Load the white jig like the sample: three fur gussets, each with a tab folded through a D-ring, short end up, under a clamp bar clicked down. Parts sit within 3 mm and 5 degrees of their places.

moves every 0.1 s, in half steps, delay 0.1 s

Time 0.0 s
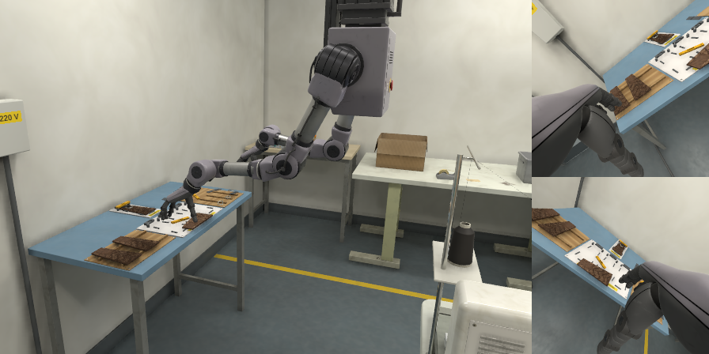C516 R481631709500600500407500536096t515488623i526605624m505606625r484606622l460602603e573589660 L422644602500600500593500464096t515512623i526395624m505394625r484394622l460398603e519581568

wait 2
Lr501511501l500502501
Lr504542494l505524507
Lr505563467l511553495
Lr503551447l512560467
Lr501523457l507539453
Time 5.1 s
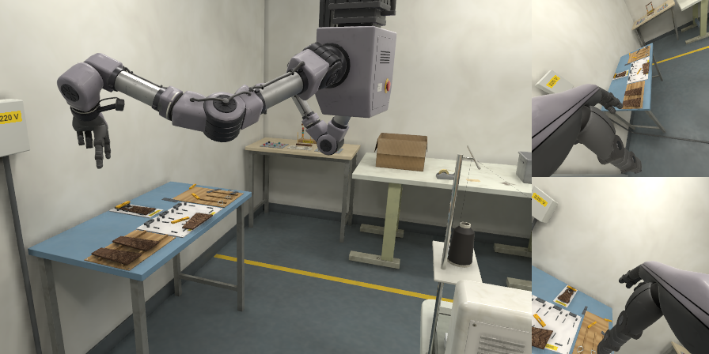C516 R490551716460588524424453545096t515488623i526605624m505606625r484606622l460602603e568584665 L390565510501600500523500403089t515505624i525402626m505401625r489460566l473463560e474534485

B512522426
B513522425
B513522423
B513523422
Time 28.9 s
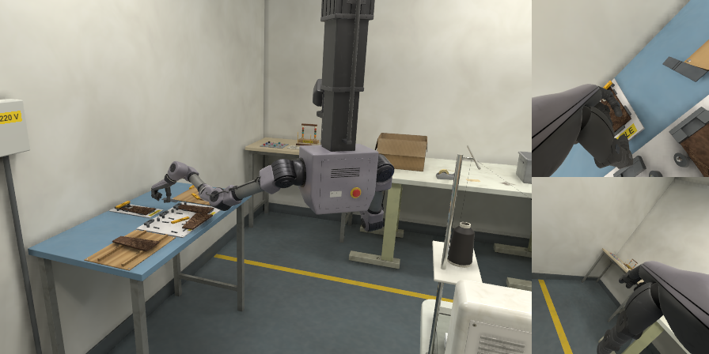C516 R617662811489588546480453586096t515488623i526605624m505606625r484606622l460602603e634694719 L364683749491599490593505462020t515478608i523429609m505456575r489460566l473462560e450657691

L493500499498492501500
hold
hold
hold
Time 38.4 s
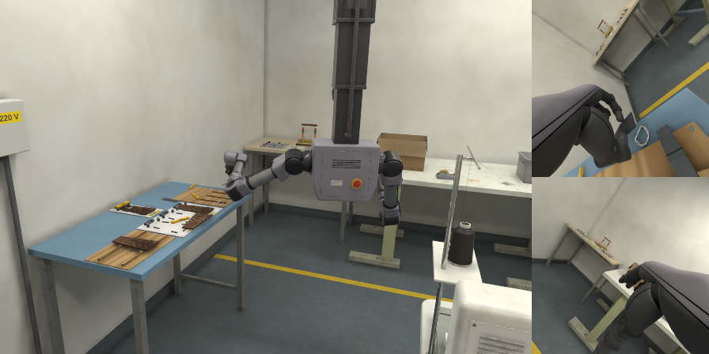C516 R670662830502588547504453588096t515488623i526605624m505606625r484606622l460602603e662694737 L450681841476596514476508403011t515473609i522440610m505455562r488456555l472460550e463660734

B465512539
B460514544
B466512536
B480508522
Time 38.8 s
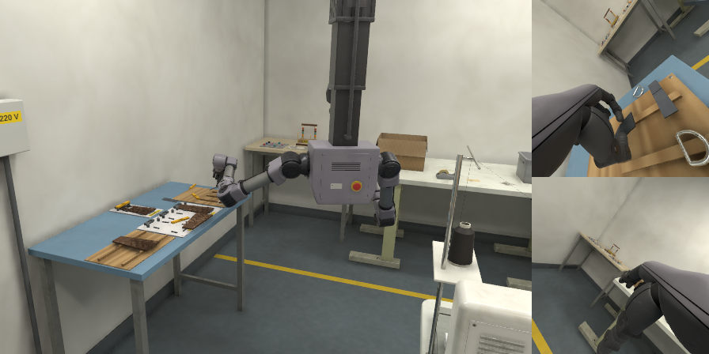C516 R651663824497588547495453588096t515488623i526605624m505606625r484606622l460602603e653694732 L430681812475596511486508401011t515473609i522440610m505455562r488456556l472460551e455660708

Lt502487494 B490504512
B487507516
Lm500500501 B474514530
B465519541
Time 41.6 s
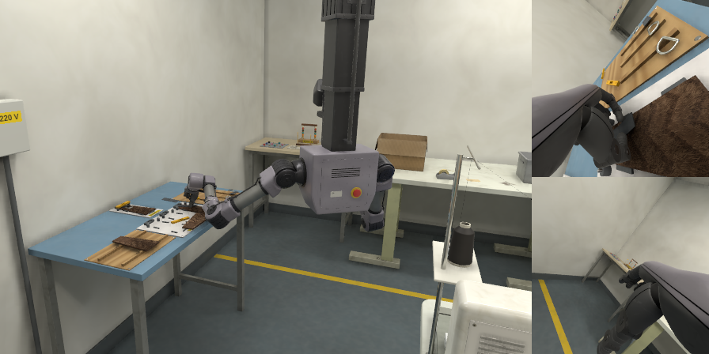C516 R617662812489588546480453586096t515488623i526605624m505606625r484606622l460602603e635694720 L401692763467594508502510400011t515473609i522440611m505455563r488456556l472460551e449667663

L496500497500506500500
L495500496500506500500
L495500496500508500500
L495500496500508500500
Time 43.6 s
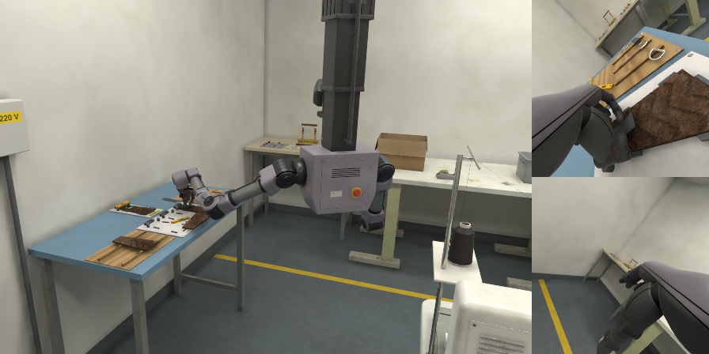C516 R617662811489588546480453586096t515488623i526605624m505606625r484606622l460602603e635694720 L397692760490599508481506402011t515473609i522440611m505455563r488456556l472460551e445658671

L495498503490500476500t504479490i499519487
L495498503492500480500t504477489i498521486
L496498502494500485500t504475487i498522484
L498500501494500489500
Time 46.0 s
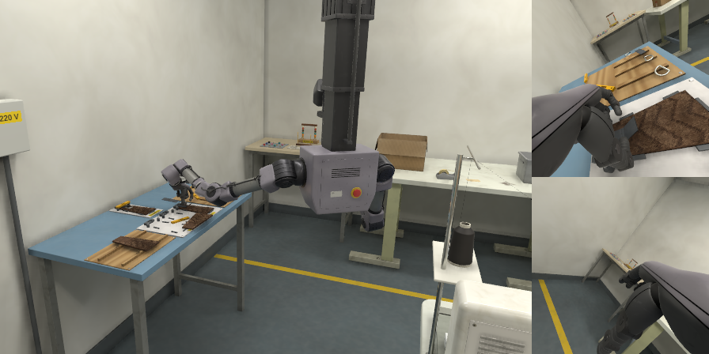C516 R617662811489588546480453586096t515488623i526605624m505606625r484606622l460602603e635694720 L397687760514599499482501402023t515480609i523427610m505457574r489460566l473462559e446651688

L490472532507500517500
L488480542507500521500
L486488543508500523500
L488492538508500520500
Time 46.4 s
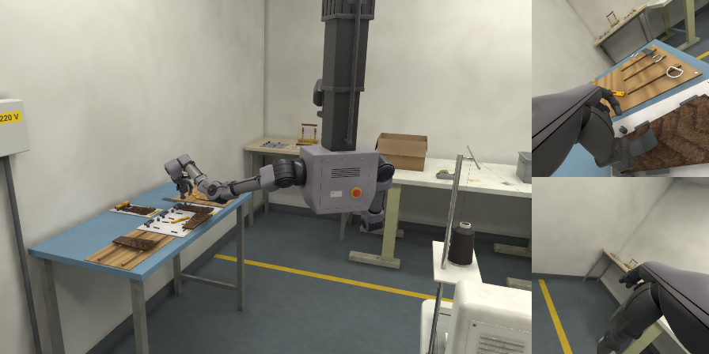C516 R617662811489588546480453586096t515488623i526605624m505606625r484606622l460602603e635694720 L394681767501600503482503402023t515480609i523427610m505457574r489460566l473462559e447650691

L489494531507498517500
L492494524505500513500
L495496516503500510500
L497498508
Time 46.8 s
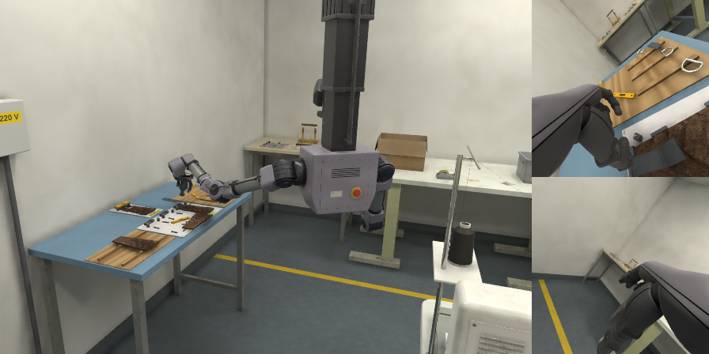C516 R617662811489588546480453586096t515488623i526605624m505606625r484606622l460602603e635694720 L392680773490599507482505402023t515480609i523427610m505457574r489460566l473462559e449650696

hold
hold
Lt504497501i500497502m500500502
Lt524485503i501482507m500497518r500501507l500500502
Lt544464497i504455503m500472545r500492533l501502514
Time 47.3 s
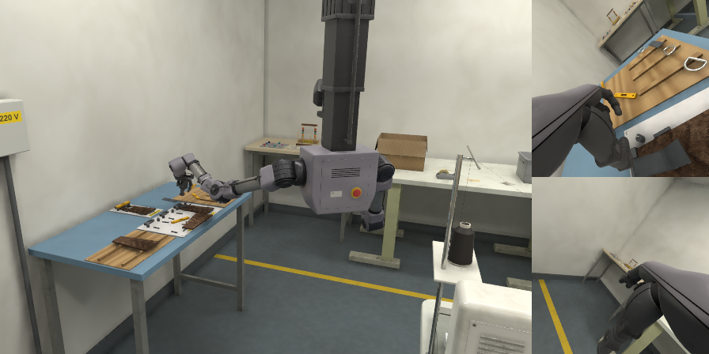C516 R617662811489588546480453586096t515488623i526605624m505606625r484606622l460602603e635694720 L392679774488599508482505402023t515480609i523427610m505457574r489460566l473462559e450650696

Lt546446482i506444492m500421544r497451553l496478540
Lt523437467i505451482m500401514r492406532l487435537
Lt498449468i502478488m500418482r491405497l483418511
Li501491492m500461477l487440489
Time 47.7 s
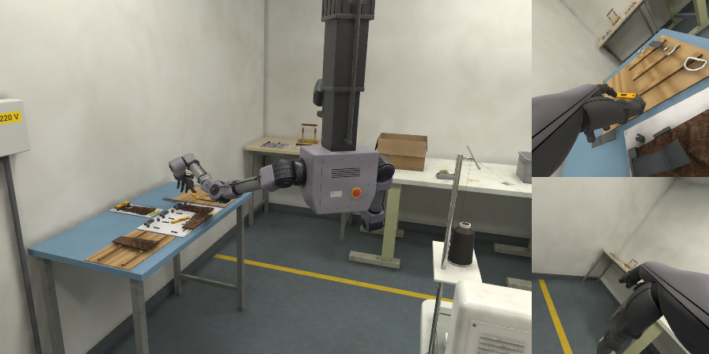C516 R617662811489588546480453586096t515488623i526605624m505606625r484606622l460602603e635694720 L392680774488599508482505402036t570427595i529368607m505386626r486415621l469441600e450650696

Lt491490495i500501501m500490491r498480484
Lt496506506i498521517m500520514r500504503l499497497
Lt493521512i494554528m500572519r505549521l504519511
Lt483534511i492576522m500600486r508591502l513561508
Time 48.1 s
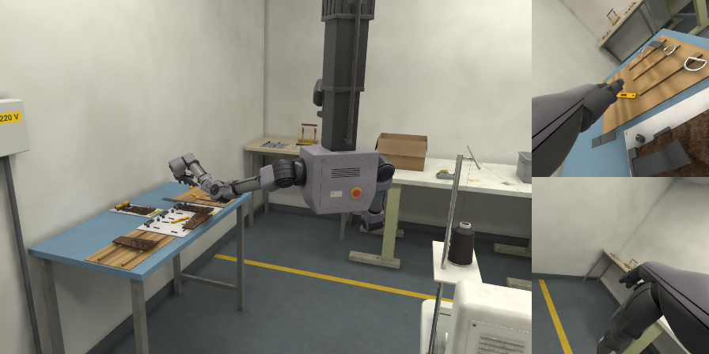C516 R617662811489588546480453586096t515488623i526605624m505606625r484606622l460602603e635694720 L392679774488599508482505402027t559400578i529365606m505353608r480358600l457382590e450650696

Lt471543502i493570506m500581458r507589463l515574482
Lt470538494i496543496m500537456r504553451l511556461
Lt481523494i498518496
Lt490511495m500502493
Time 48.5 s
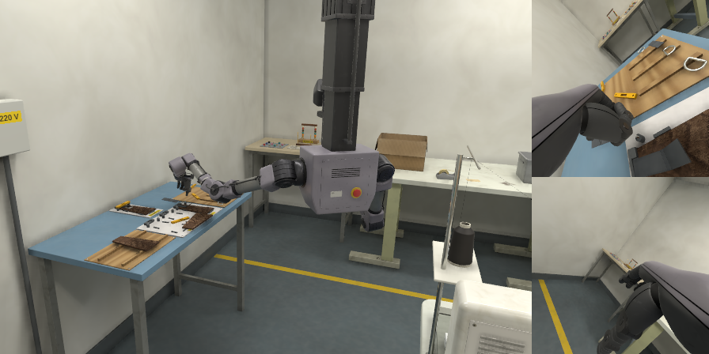C516 R617662811489588546480453586096t515488623i526605624m505606625r484606622l460602603e635694720 L392680774488599508482505402000t532444586i521448626m505456584r489459580l473458579e450650696

Lt496502498i500502500m500500495r500500494l500501494
L504500500500496500500t498502498l500500495
L512500501502490499500r500499496
L523502501504484498500
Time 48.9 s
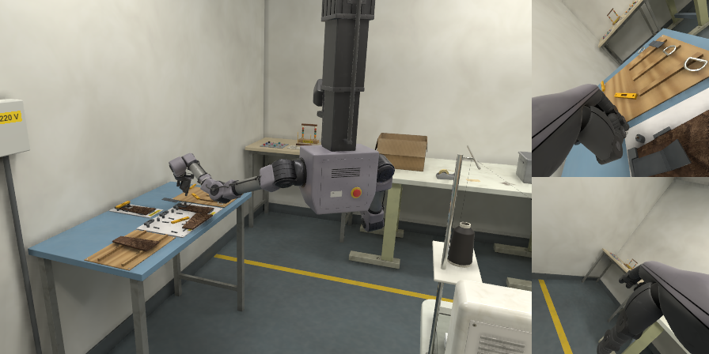C516 R617662812489588546480453586096t515488623i526605624m505606625r484606622l460602603e635694720 L392679774488599507483505402000t522455581i520452625m505457575r489460568l473463561e450651696

L532502501504478498500
L541502501504472495500
L546502501507468496500
L550502501507466496500
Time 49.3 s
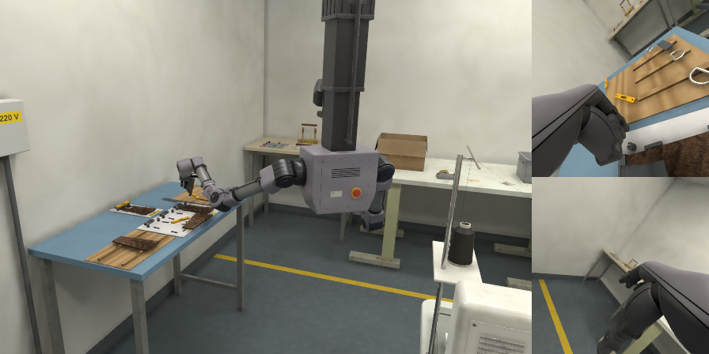C516 R617662811489588546480453586096t515488623i526605624m505606625r484606622l460602603e635694720 L399680775489599508499508400000t522456580i520454624m505456574r489460566l473463560e450659688

L550502501507466496500
L549502504507466496500
L549502504505466497500
L549502504505464497500
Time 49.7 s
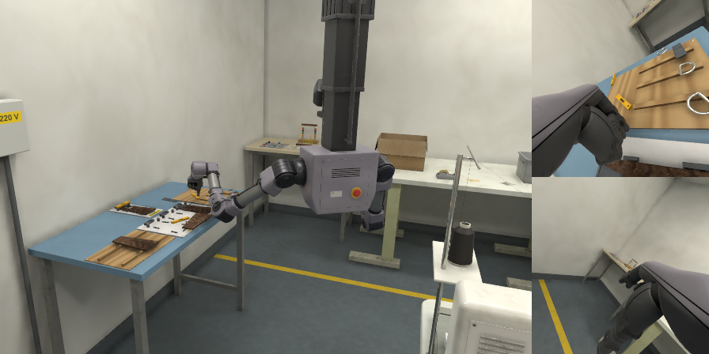C516 R617662811489588546480453586096t515488623i526605624m505606625r484606622l460602603e635694720 L410680775488599511525513404000t522456580i520454624m505456574r489460566l473463560e454669681

L548502502506466499500
L550502501506466499500
L551502503507464501500
L549502504507466501500
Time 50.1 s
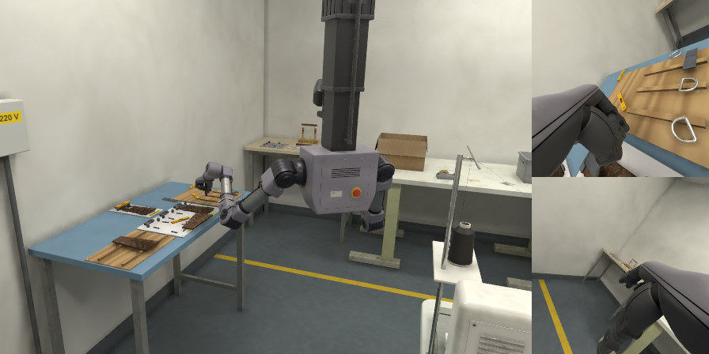C516 R617662811489588546480453586096t515488623i526605624m505606625r484606622l460602603e635694720 L420680775486598512550517415000t522456580i520454624m505456574r489460566l473463560e464678683

L549502504507466501500
L547502503505466502500
L547502503505468502500
L544500502505470502500
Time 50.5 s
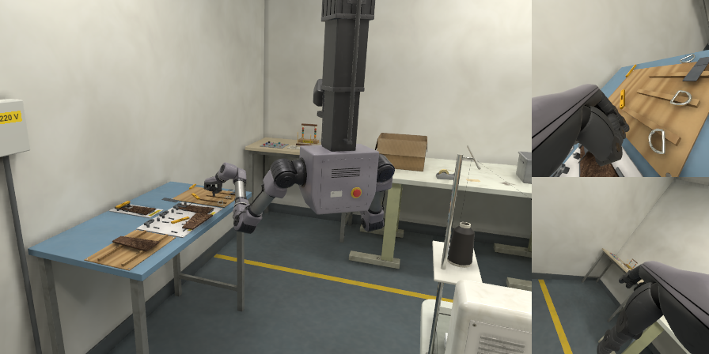C516 R617662811489588546480453586096t515488623i526605624m505606625r484606622l460602603e635694720 L431681776482597514570522432000t522456580i520454624m505456574r489460566l473463560e480686690

L535502502503476501500
L526502502501482502500
L519500501501486502500
L512500501
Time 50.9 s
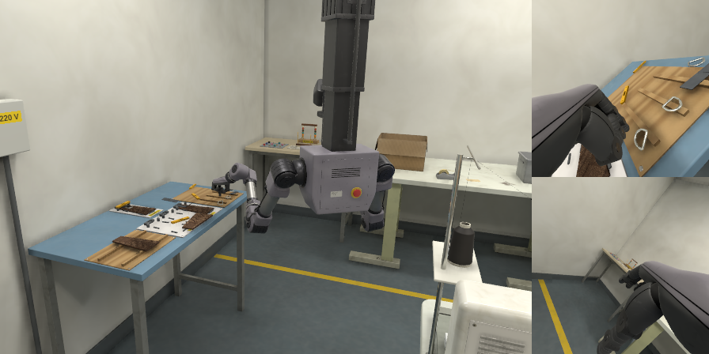C516 R617662811489588546480453586096t515488623i526605624m505606625r484606622l460602603e635694720 L439681776479597513581525447000t522456580i520454624m505456574r489460566l473463560e493689697

L503500501500498500500
hold
hold
hold
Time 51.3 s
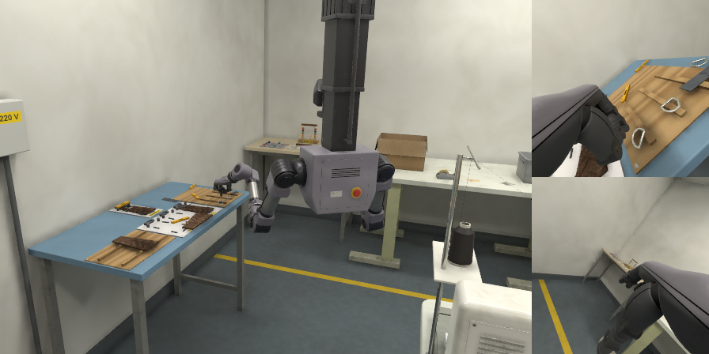C516 R617662811489588546480453586096t515488623i526605624m505606625r484606622l460602603e635694720 L440681776478597513583526450000t522456580i520454624m505456574r489460566l473463560e496689698

L500520500
L497540499
L499546498500498500500
L499540498
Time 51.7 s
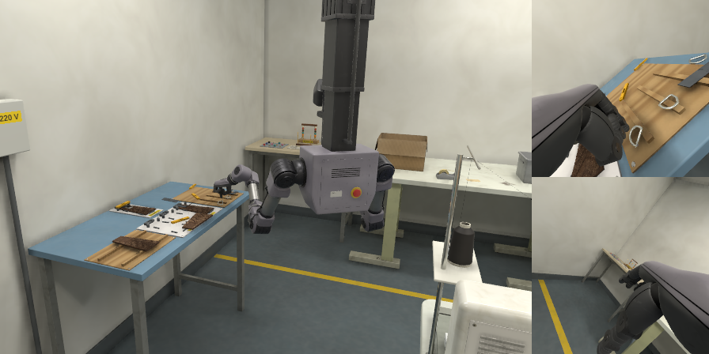C516 R617662812489588546480453586096t515488623i526605624m505606625r484606622l460602603e635694720 L440685776478597513583525450000t522456580i520454624m505456574r489460566l473463560e496690696

L498530501
L496518502
L488508504
L478504505
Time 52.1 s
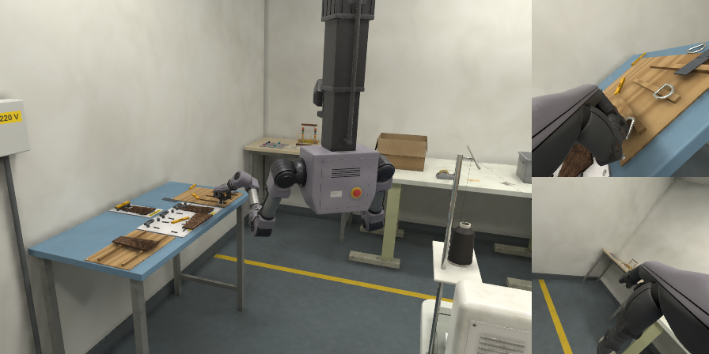C516 R617662811489588546480453586096t515488623i526605624m505606625r484606622l460602603e635694720 L439691777478597513583526451000t522456580i520454624m505456574r489460566l473463560e497692693

L471502509
L465500511
L464500512
L463500511
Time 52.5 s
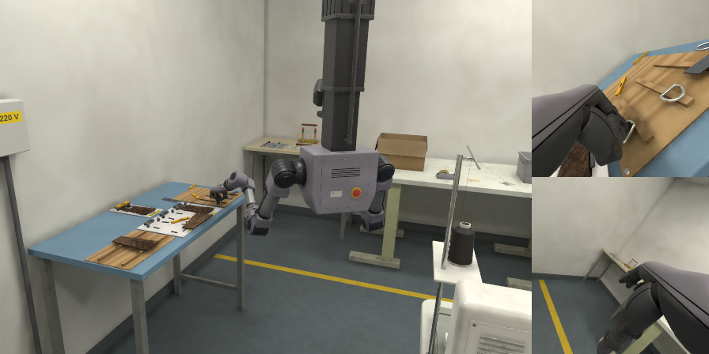C516 R617662811489588546480453586096t515488623i526605624m505606625r484606622l460602603e635694720 L433692778478597513583526451000t522456580i520454624m505456574r489460566l473463560e492690694

L464500510
L464500510
L464500510
L464500510
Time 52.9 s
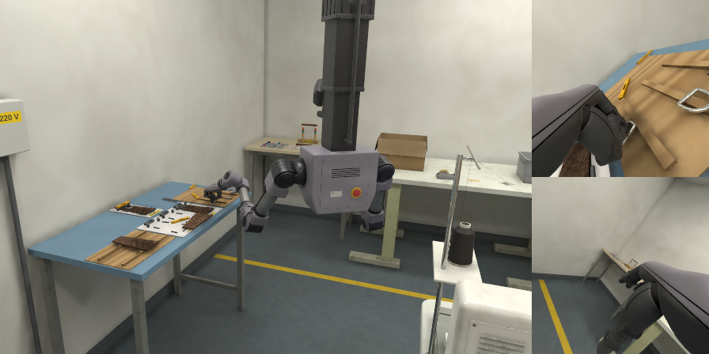C516 R617662811489588546480453586096t515488623i526605624m505606625r484606622l460602603e635694720 L425692781478597513583525451000t522456580i520454624m505456574r489460566l473463560e486687695

L464500510
L463500511
L465500511
L465500511
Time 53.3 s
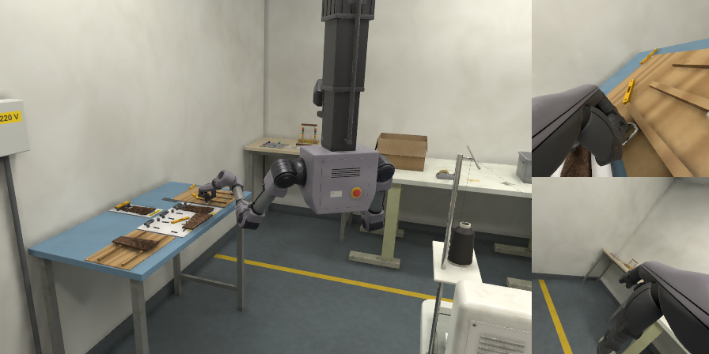C516 R617662811489588546480453586096t515488623i526605624m505606625r484606622l460602603e635694720 L418692783478597513583525451000t522456580i520454624m505456574r489460566l473463560e481684697

L464500510
L464500510
L464500510
L464500510
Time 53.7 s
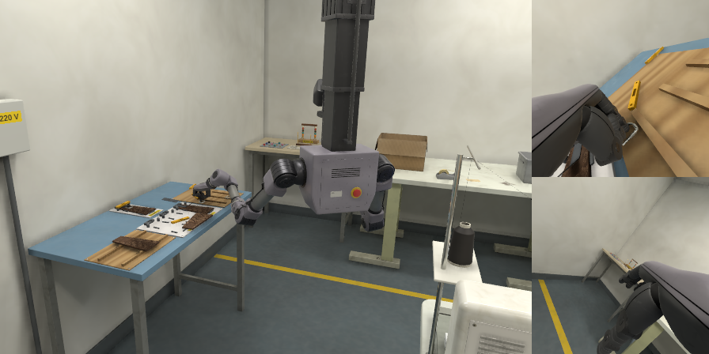C516 R617662811489588546480453586096t515488623i526605624m505606625r484606622l460602603e635694720 L409692785478597513583525451000t522456580i520454624m505456574r489460566l473463560e478679700

L465500511
L464500512
L463500511
L464500510
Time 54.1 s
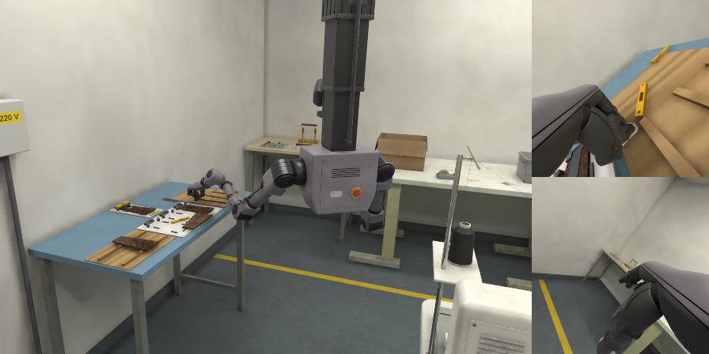C516 R617662811489588546480453586096t515488623i526605624m505606625r484606622l460602603e635694720 L402692788478597513583525451000t522456580i520454624m505456574r489460566l473463560e474675703

L464500510
L465498511
L475490509
L482480505
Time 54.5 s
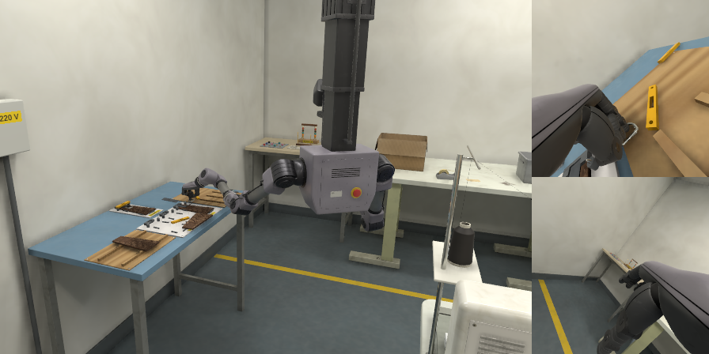C516 R617662811489588546480453586096t515488623i526605624m505606625r484606622l460602603e635694720 L394692790478597513583525451000t522456580i520454624m505456574r489460566l473463560e472669707

L489466501
L497454499
L500456500
L501470502
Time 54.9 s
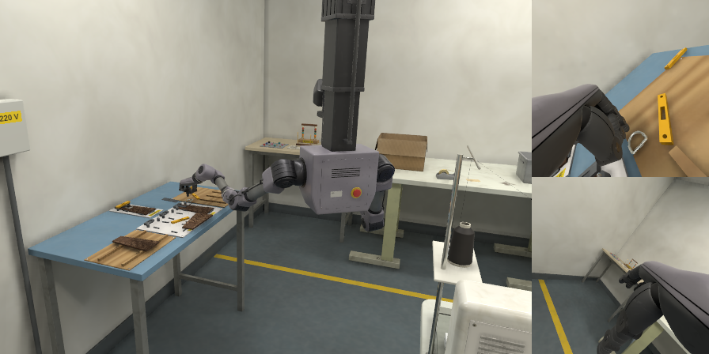C516 R617662811489588546480453586096t515488623i526605624m505606625r484606622l460602603e635694720 L391685790478597513583526451000t522456580i520454624m505456574r489460566l473463560e470665709

L501484502
hold
hold
L514500488
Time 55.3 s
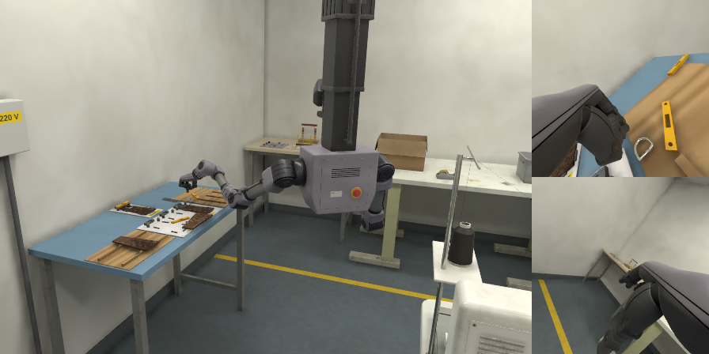C516 R617662811489588546480453586096t515488623i526605624m505606625r484606622l460602603e635694720 L391681791478597513583526451000t522456580i520454624m505456574r489460566l473463560e469664710

L532498474500498500500
L549498461500494500500
L563498451500492500500
L573498446500492500500
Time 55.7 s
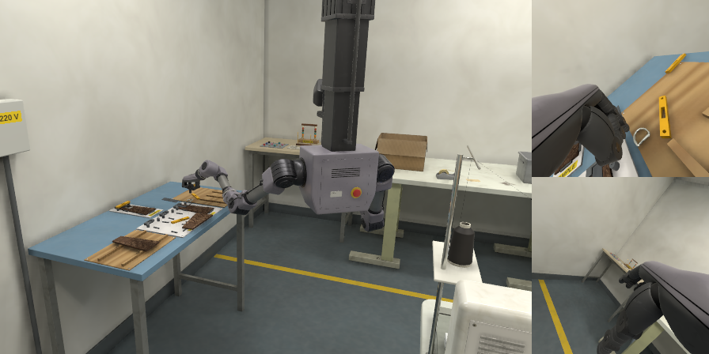C516 R617662811489588546480453586096t515488623i526605624m505606625r484606622l460602603e635694720 L397680786477597513584526453000t522456580i520454624m505456574r489460566l473463560e470670704

L578496441500492500500
L578496439499492498500
L575496440499492498500
L564498450499492498500
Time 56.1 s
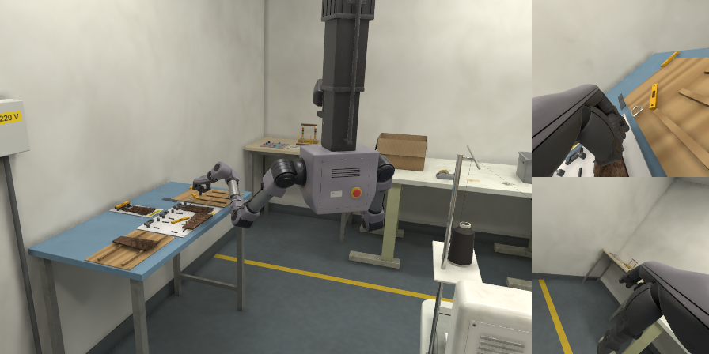C516 R617662811489588546480453586096t515488623i526605624m505606625r484606622l460602603e635694720 L412679775476596512586527457000t521456580i520454624m505456574r489460566l473463560e475682693

L550498462499494498500
L537498472499496498500
L524500481499496498500
L513498491
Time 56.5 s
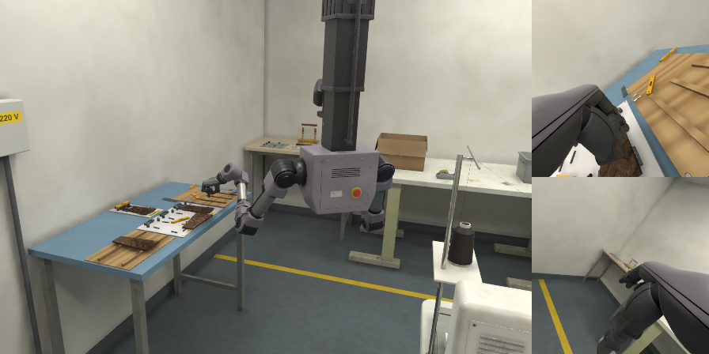C516 R617662811489588546480453586096t515488623i526605624m505606625r484606622l460602603e635694720 L426679764476596511589526462000t521456580i520454624m505456574r489460566l473463559e480688687

hold
hold
hold
B501499499
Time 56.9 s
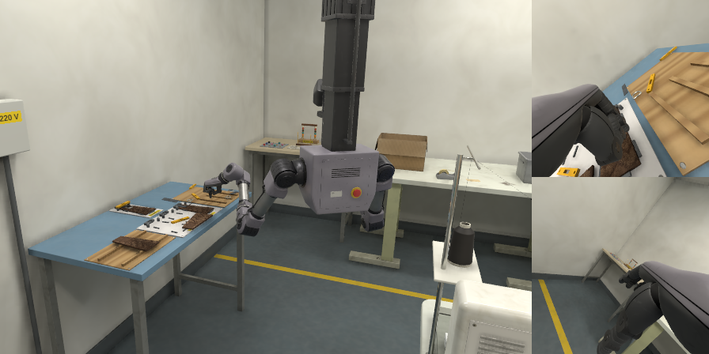C516 R617662812489588546480453586096t515488623i526605624m505606625r484606622l460602603e635694720 L427679763476597511589526463000t521456580i520454624m505456574r489460566l473463559e481688687

B508495489
B520489472
B529482458
B531481455
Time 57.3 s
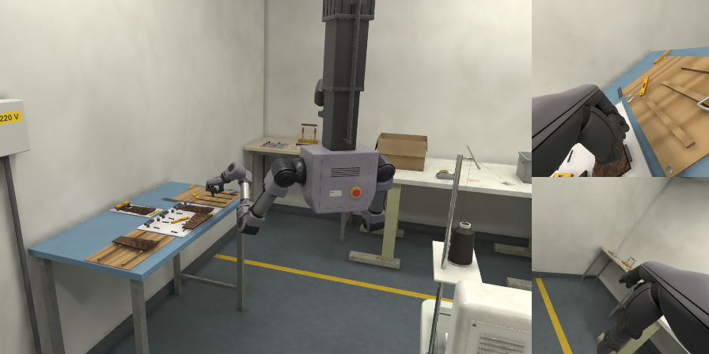C516 R624663813491588546483453587096t515488623i526605624m505606625r484606622l460602603e638695721 L432679771476597511588526459000t521456580i520454624m505456574r489460566l473463559e484688695

B526484464
B514492481
hold
hold
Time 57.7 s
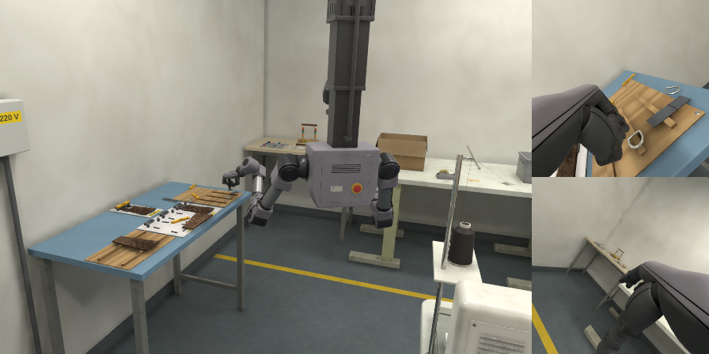C516 R645661821496588547492453588096t515488623i526605624m505606625r484606622l460602603e649694727 L450679800478597514583526451000t521456580i520454624m505456574r489460566l473463559e492688717

hold
hold
hold
hold
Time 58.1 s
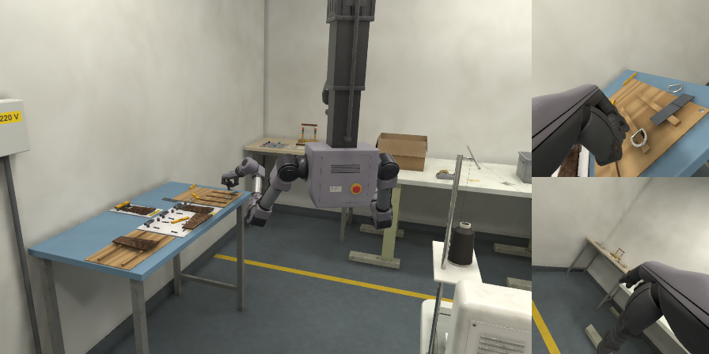C516 R644662820496588547492453588096t515488623i526605624m505606625r484606622l460602603e648694726 L449679798478597514583526451000t521456580i520454624m505456574r489460566l473463559e492688716

hold
L497518499
L497538499
L498544496
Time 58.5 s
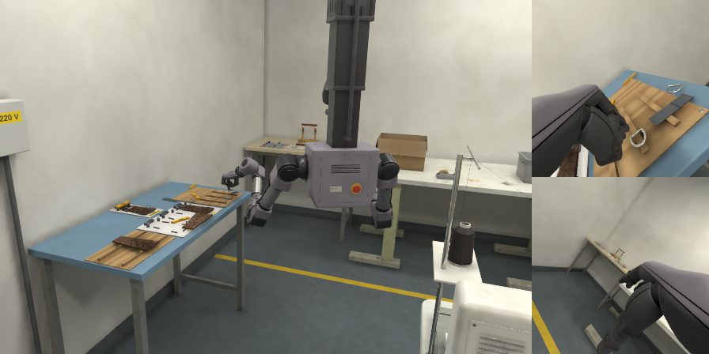C516 R644662820496588547492453588096t515488623i526605624m505606625r484606622l460602603e648694726 L449680799478597514583526451000t521456580i520454624m505456574r489460566l473463559e492689715

L498540496
L497528499
L498518501
L492510506
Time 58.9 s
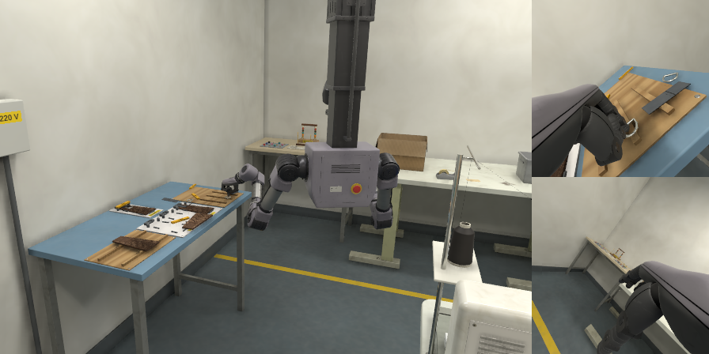C516 R644662820496588547492453588096t515488623i526605624m505606625r484606622l460602603e648694726 L448688798478597514583526451000t521456580i520454624m505456574r489460566l473463559e492691711

L484506513
L476502519
L472500524
L472504524
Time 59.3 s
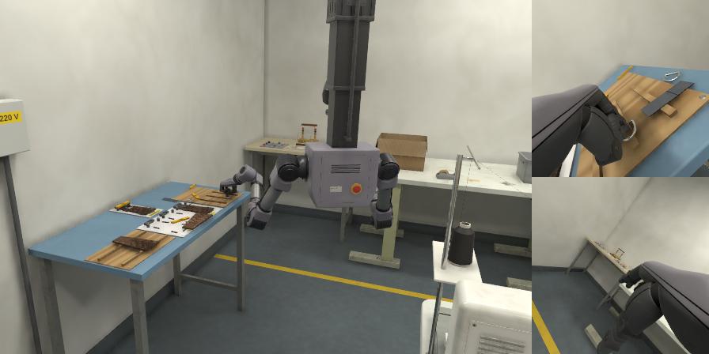C516 R644662820496588547492453588096t515488623i526605624m505606625r484606622l460602603e648694726 L445690801478597514583526451000t521456580i520454624m505456574r489460566l473463559e491690712

L474508523
L474510523
L474510523498500501500
L472504524
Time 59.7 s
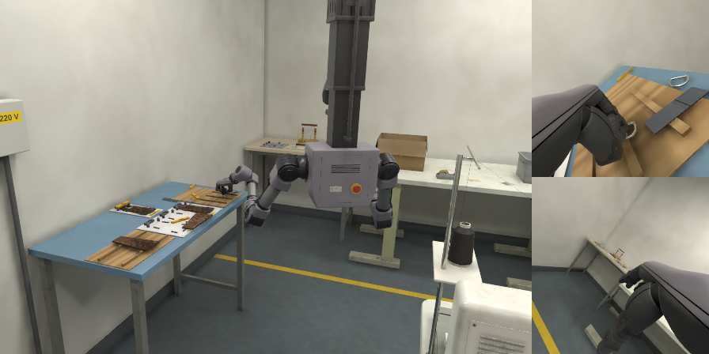C516 R644662820496588547492453588096t515488623i526605624m505606625r484606622l460602603e648694726 L439691806478597514583526451000t521456580i520454624m505456574r489460566l473463559e489687716

L472500524
L472500524
L472500524
L472498524
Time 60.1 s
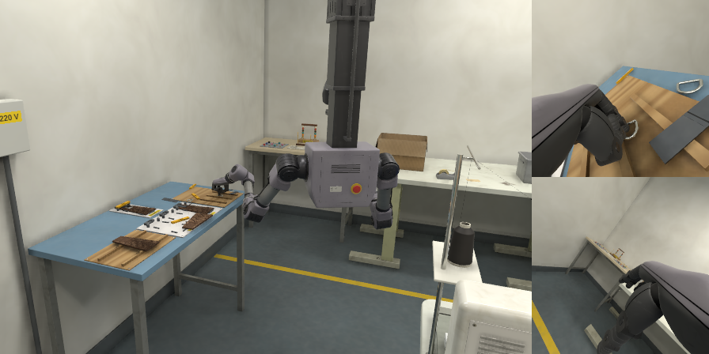C516 R644662820496588547492453588096t515488623i526605624m505606625r484606622l460602603e648694726 L433692811478597513583526450000t521456580i520454624m505456574r489460566l473463559e487683721

L474498523
L472500524
L472500524
L472500524
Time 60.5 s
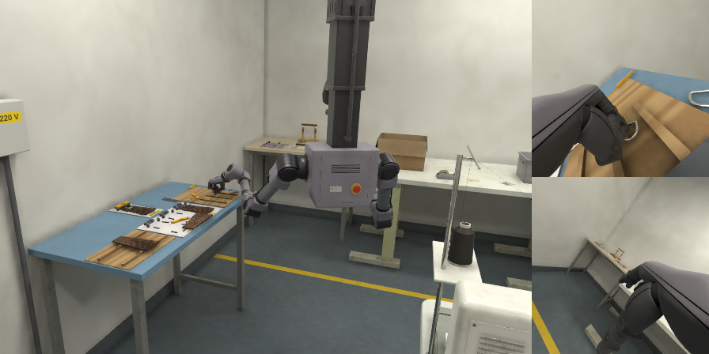C516 R644662820496588547492453588096t515488623i526605624m505606625r484606622l460602603e648694726 L426692816478597513583526450000t521456580i520454624m505456574r489460566l473463559e486679726

L472500524
L472500524
L473498521
L472498524
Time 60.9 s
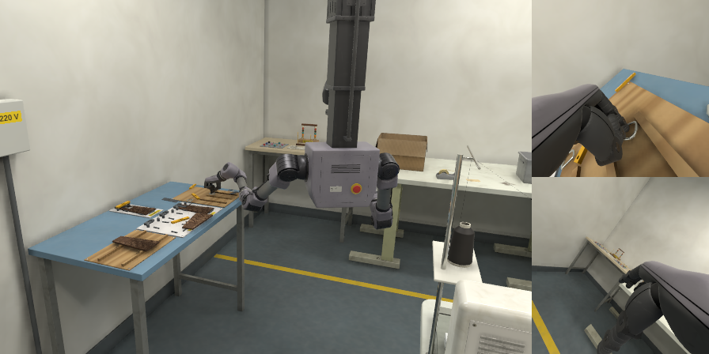C516 R644662820496588547492453588096t515488623i526605624m505606625r484606622l460602603e648694726 L420692822478597513583526450000t521456580i520454624m505456574r489460566l473463559e485674732

L472500524
L474498523
L478492518
L486480512
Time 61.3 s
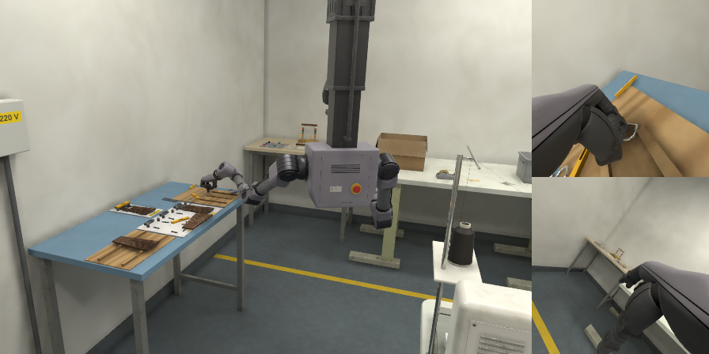C516 R644662820496588547492453588096t515488623i526605624m505606625r484606622l460602603e648694726 L414692827478597513583526450000t521456580i520454624m505456574r489460566l473463559e484667738

L496470505
L500458500
L501454497
L500460500
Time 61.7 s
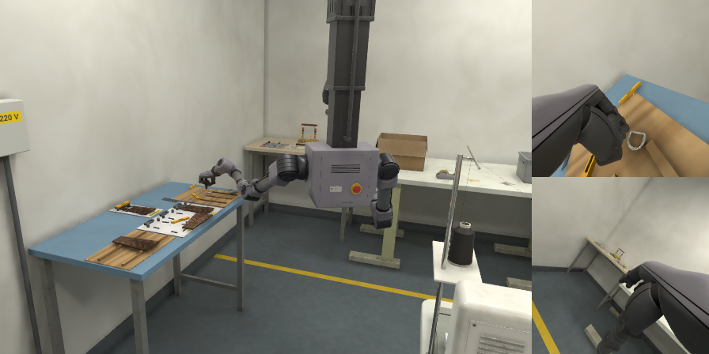C516 R644662820496588547492453588096t515488623i526605624m505606625r484606622l460602603e648694726 L412685828478597513583526450000t521456580i520454624m505456574r489460566l473463559e483663741

L500470500
L500482500
hold
hold
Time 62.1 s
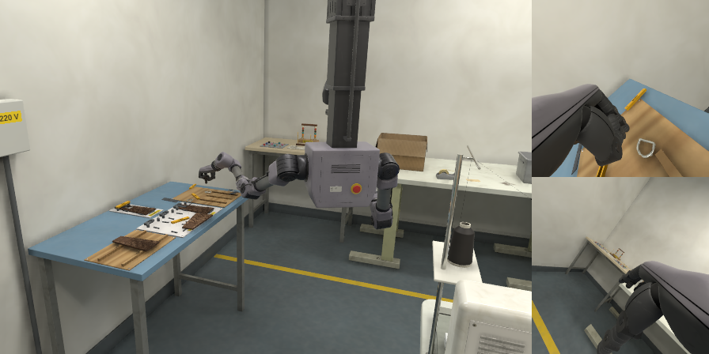C516 R644662820496588547492453588096t515488623i526605624m505606625r484606622l460602603e648694726 L412679828477597513583526450000t521456580i520454624m505456574r489460566l473463559e482662742

hold
hold
L508518498
L515536494
L518546491502500499500
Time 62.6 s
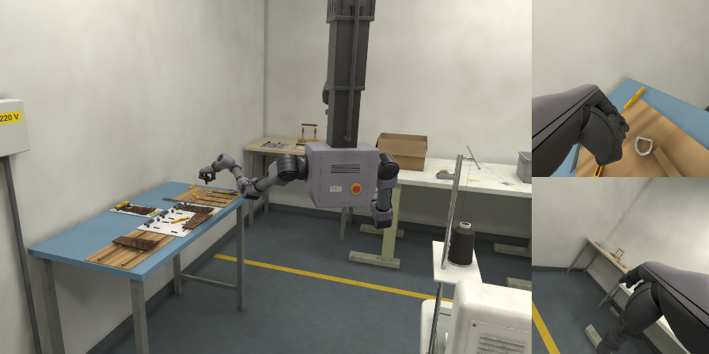C516 R644662820496588547492453588096t515488623i526605624m505606625r484606622l460602603e648694726 L413681828478597513583526450000t521456580i520454624m505456574r489460566l473463559e483662741

L516546492
L509536495
L502524499
L500516504
